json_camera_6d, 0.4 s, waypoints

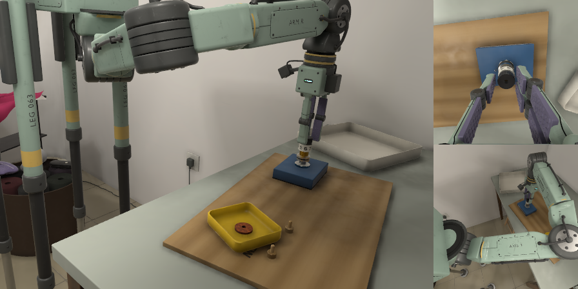R 200 -25 788, -7 93 35, 59 -24 77, 32. Base. Camera 348, 7 -94 -35
{"arm": {"position": [0.200, -0.025, 0.788], "rotation": [-0.803, -0.261, 0.536, 0.592, -0.244, 0.768], "gripper": 0.032}, "base": [0.000, 0.000, 0.000]}

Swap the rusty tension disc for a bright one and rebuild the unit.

{"arm": {"position": [0.200, -0.024, 0.788], "rotation": [-0.963, 0.028, -0.270, -0.262, -0.356, 0.897], "gripper": 0.032}, "base": [0.000, 0.000, 0.000]}
